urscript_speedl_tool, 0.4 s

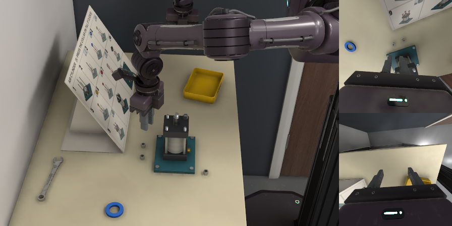R 62 1049 1631, 0 100 0, 100 0 -4, 69. L -47 1005 1134, -1 100 0, 46 0 89, 20. Base. Camera 1995, 1 65 76, 100 -2 0

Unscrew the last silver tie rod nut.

speedl(in_tool([0.000, 0.000, 0.000, 0.00, 0.00, 0.00]), a=5) # right
rq_move(94) # right
speedl(in_tool([-0.100, 0.109, -0.160, 0.00, 0.00, 1.73]), a=5) # left
rq_move(209) # left
set_base([0.000, 0.000, 0.000])
